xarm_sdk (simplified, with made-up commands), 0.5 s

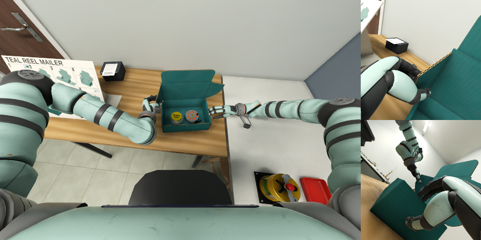R 448 -165 64, 1 79 -62, -4 62 79, 45, tips 13 11 104, 18 69 105, 4 68 105. L 473 92 154, 70 -58 -42, -64 -77 0, 10, tips 13 -29 103, 19 -52 105, 4 -52 105. Base. Head 0 53. Camera 122 1 581, 50 0 -87, 0 -100 0
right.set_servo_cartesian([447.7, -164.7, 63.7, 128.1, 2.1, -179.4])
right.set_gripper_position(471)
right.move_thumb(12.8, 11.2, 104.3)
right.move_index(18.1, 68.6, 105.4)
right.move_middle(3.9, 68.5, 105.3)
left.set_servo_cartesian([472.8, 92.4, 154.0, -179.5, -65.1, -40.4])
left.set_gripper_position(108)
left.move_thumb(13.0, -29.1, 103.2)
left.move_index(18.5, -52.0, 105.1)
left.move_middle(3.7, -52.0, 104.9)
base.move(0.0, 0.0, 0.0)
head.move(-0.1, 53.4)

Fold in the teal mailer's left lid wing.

right.set_servo_cartesian([447.0, -164.6, 53.6, 129.7, 2.0, -179.4])
right.set_gripper_position(297)
right.move_thumb(12.9, 11.3, 104.0)
right.move_index(17.2, 51.1, 102.5)
right.move_middle(3.7, 52.9, 102.2)
left.set_servo_cartesian([473.9, 36.1, 153.6, -179.9, -65.1, -43.2])
left.set_gripper_position(508)
left.move_thumb(13.0, -10.5, 104.0)
left.move_index(17.0, -73.2, 103.4)
left.move_middle(3.7, -67.5, 104.5)
base.move(-0.1, 0.1, 0.0)
